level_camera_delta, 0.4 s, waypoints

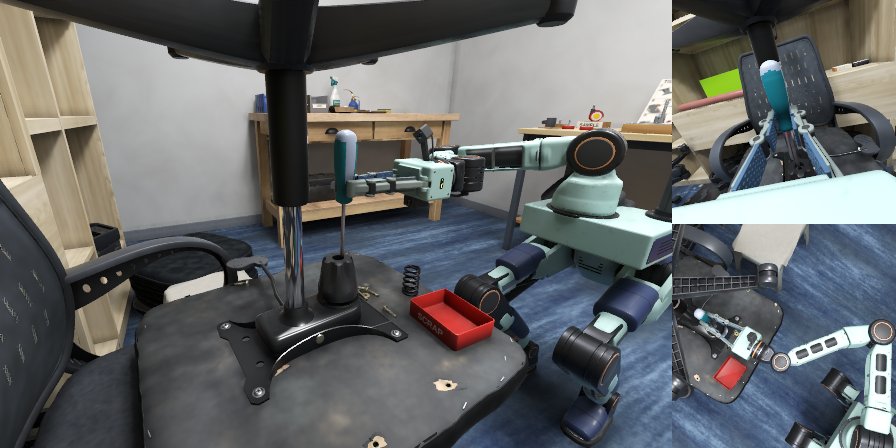R 27 110 498, -85 -2 -52, -52 -1 85, 21. Base. Camera 886, 0 33 94, 100 0 0

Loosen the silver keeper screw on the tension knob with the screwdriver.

R492492490501528498479 B500500500
